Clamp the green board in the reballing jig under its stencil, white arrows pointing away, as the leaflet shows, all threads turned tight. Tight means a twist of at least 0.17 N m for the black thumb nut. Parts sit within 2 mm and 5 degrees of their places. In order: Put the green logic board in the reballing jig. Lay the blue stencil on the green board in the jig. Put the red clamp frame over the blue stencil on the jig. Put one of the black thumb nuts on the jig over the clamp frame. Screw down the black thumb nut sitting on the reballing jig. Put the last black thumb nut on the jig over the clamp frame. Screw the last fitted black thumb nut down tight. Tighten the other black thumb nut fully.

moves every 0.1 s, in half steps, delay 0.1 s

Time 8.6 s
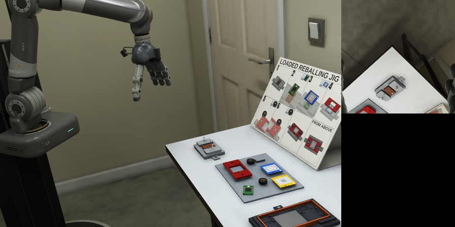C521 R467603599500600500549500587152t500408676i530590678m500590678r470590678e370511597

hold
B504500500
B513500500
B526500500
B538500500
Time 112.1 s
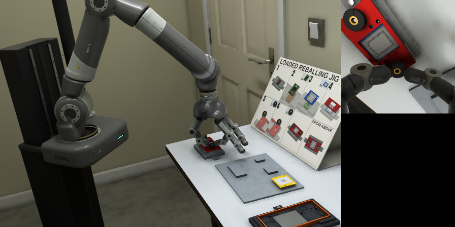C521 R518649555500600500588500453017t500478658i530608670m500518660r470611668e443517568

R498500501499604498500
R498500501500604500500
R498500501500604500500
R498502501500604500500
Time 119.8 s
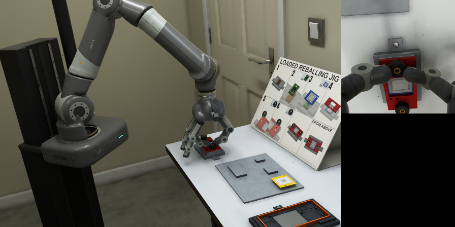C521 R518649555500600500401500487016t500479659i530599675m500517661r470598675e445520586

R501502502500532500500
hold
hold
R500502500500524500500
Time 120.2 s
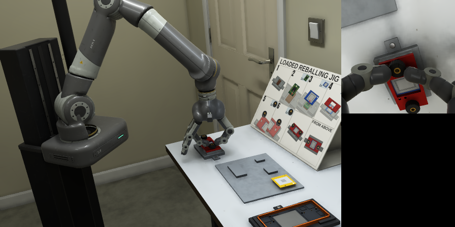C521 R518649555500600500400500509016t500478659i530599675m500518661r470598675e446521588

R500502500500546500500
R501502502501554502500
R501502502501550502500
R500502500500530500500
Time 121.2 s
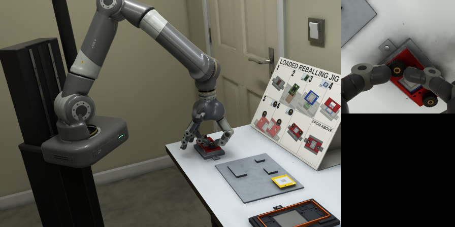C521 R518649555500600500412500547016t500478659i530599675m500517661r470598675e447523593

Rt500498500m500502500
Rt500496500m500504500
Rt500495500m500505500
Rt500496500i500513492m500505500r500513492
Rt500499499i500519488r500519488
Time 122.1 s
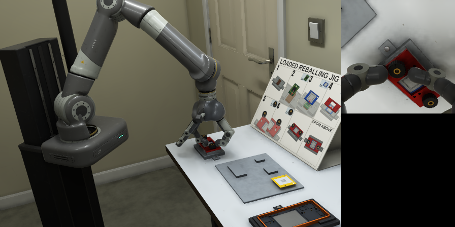C521 R518649555500600500412500547026t500474658i530616664m500523660r470619662e447523593

hold
Ri500505496
Ri500505496
R500494500
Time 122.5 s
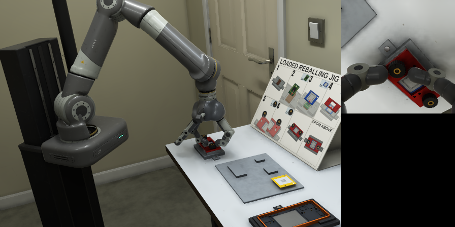C521 R518649555500600500412500547026t500474658i530622659m500523660r470624657e447523593

R500488500i500502498
R500482500500496500500
R500478500500486500500
R499482503500460500500
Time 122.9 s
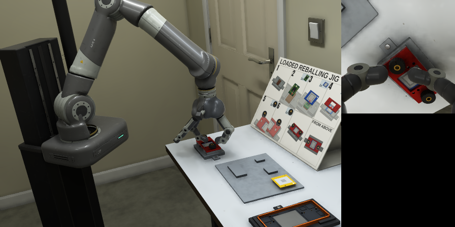C521 R518646555500600500410500544026t500474658i530623659m500523660r470625657e446522592

R498490505500434500500
R498496510500412500500
R497500513500398500500
R496500513500392500500
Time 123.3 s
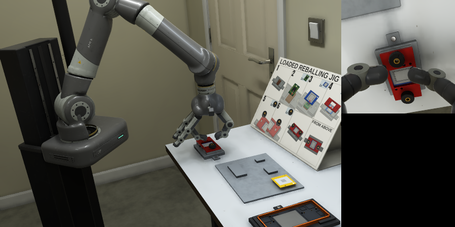C521 R517644557500600500400500491026t500474658i530623659m500523660r470625657e442519587

R496500513500390500500
R496500513500390500500
R496498513500392500500
R496500513501392502500
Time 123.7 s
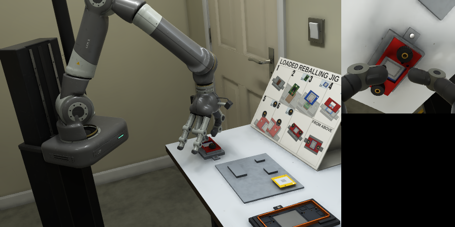C521 R517644560500600499441500419026t500474658i530623659m500523660r470625657e440517581

R496500513501392502500
R496500513502392499500
R494500514502392499500
R496498513500390500500
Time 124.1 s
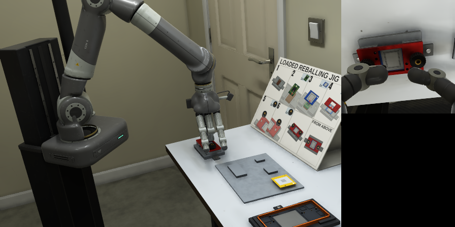C521 R515644563500600500520500402026t500474658i530623659m500523660r470625657e438515576

R497498513500392500500
R496500513500394500500
R495500512500394500500e497498495
R496500513500396500500
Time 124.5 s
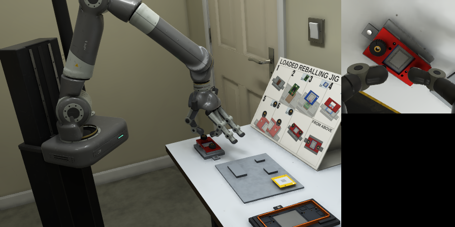C521 R515644566500600500586500450026t500474658i530623659m500523660r470625657e437514573

R496500513500398500500
R495500512500398500500
R497500513501396502500
R497500513500396500500
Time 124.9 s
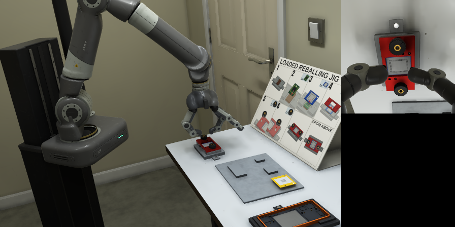C521 R514644568501600500599499517026t500474658i530623659m500523660r470625657e436514571

R497500513500396500500
R496498513500396500500
R496500513500396500500
R495500512500396500500
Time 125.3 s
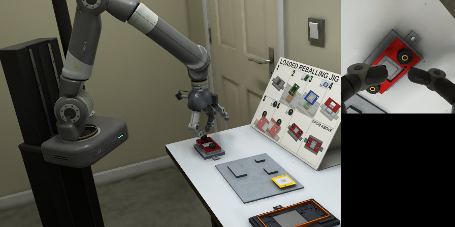C521 R513644572500600500548500588026t500474658i530623659m500523660r470625657e436514569

R496500511500396500500
R497500513500398500500
R496502511500400500500
R497500508500414500500
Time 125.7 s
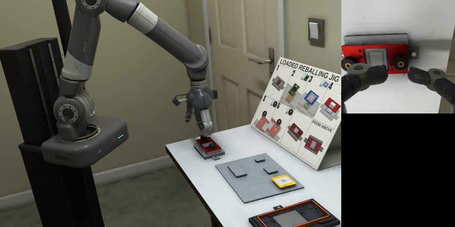C521 R512644574500600500470500596026t500474658i530623659m500523660r470625657e435514566

R498500505500440500500
R499500503500466500500
hold
hold
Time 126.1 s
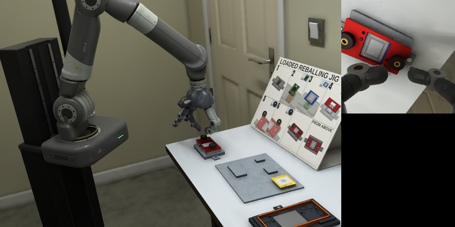C521 R512644575500600500436500577026t500474658i530623659m500523660r470625657e435514565

R499514498e510504506
R500528500500500500500
R501526502
R500514500
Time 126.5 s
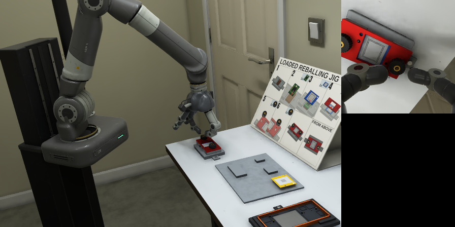C521 R512648575500600500435500576026t500474658i530623659m500523660r470625657e437514565

R499504498
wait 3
Rt500505500i500502498m500495500
hold
Rm500495500
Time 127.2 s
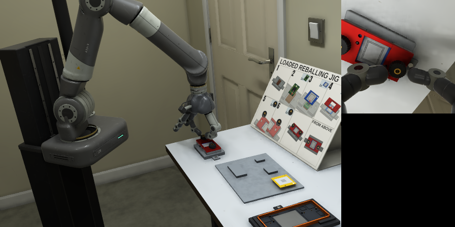C521 R512649575500600500435500576024t500475658i530623659m500522660r470625657e438515565

Rt500504500m500495500
Rt500499500m500495500
Rm500499500
Rt500506496i500501499m500489493r500496503
Ri500498502m500489493r500493506
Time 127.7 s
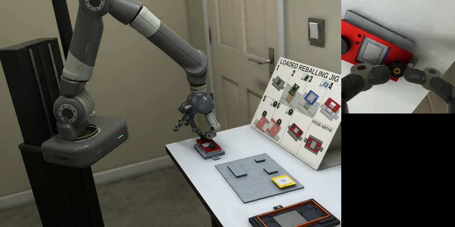C521 R512649575500600500435500576016t500478658i530622660m500517660r470624657e438515565

Rt500507497i500497502m500489494r500493506
Ri500497502m500488494r500494505
Rt500507497i500498501m500487494r500493505
Rt500508496i500501499m500486493
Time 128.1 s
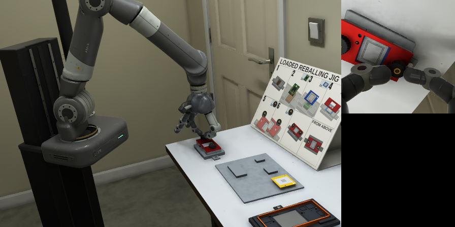C521 R512649575500600500435500576016t500479658i530615666m500517660r470617663e438515565

R500500500500512500500r500495504
R500500500500534500500t500509496i500504497m500485492r500496503
R500502500500560500500
R502502499500584500500t500510495i500503498m500483491
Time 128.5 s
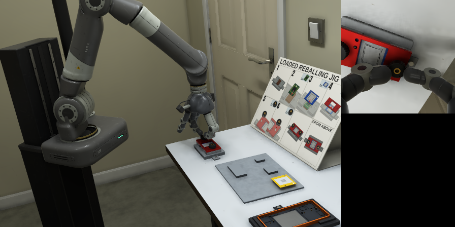C521 R512649575500600500450500586016t500479658i530613667m500517660r470611668e438515566

R502500499501598502500
R502502499500604500500i500501499m500482490r500498501
R502502499500604500500t500511494m500481489r500497501
R500502500500602500500
